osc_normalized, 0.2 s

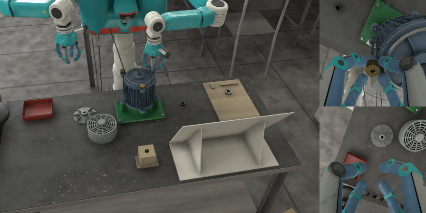R 422 -262 301, 0 -1 -100, 96 -29 0, 30, tips 0 -22 123, 22 0 123, 0 22 123, -22 0 123. L 424 84 223, 0 0 -100, 96 -29 0, 28, tips 0 21 123, 21 0 123, 0 -21 123, -21 0 123. Base. Camera 1606 -150 1118, -71 16 -69, 19 98 4

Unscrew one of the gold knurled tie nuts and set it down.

[0.000, 0.000, 0.000, 0.000, 0.000, 0.000, 0.51, 0.000, 0.000, 0.000, 0.000, 0.000, 0.000, 0.000, 0.000, 0.000, 0.000, 0.000, 0.000, -0.003, 0.003, -0.002, -0.001, -0.003, -0.661, 0.53, 0.000, 0.000, 0.000, 0.000, 0.000, 0.000, 0.000, 0.000, 0.000, -0.010, 0.000, 0.000, 0.000, 0.000, 0.000]
